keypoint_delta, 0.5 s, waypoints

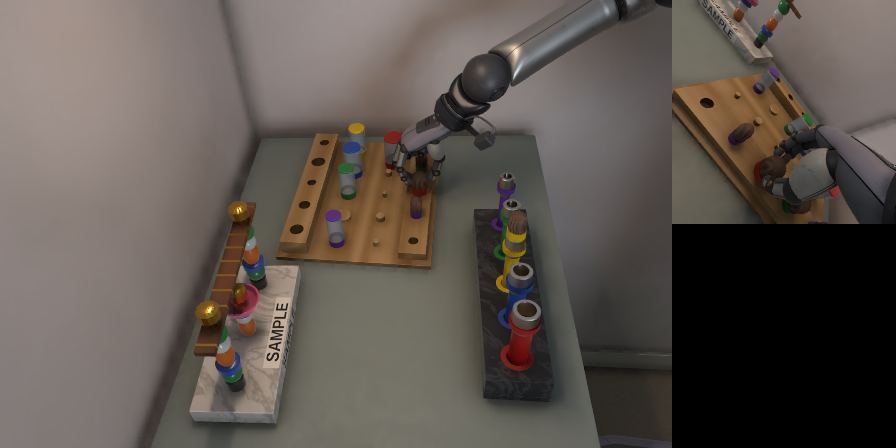R 78 631 773, 0 100 0, -99 0 12, 24, tips 13 20 104, 20 58 105, 5 57 105, -8 34 53. Base. Camera 687, -7 68 73, 99 10 0

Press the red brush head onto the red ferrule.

R511411448487499503517500500t500509498i499496499m500495498r500500497 B500500500
